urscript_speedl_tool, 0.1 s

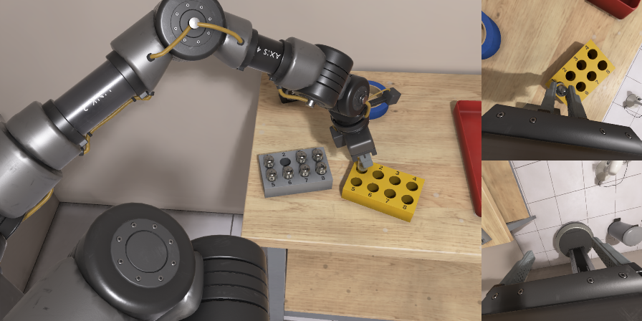R -36 553 135, 0 100 0, -12 0 -99, 110. L 210 799 608, 33 94 4, 11 0 -99, 21. Camera 882, -5 79 61, 100 6 0

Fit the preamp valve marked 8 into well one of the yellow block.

speedl(in_tool([0.000, 0.000, 0.000, 0.00, 0.00, 0.00]), a=5) # right
rq_move(0) # right
speedl(in_tool([-0.019, 0.003, 0.058, 0.00, 0.00, 0.00]), a=5) # left
rq_move(220) # left
